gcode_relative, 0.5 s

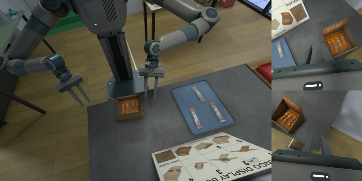R 531 -246 152, 47 17 -86, 34 -94 0, 30. L 600 134 144, 51 -23 -83, -41 -91 -1, 40. Base. Camera 929 30 763, -53 4 -85, 25 96 -11

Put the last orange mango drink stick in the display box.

T1 G91 G1 X-0.1 Y0.3 Z0.2
T2 G91 G1 X2.4 Y24.2 Z6.5 A-0.5 B-0.4 C-3.8 S39.8
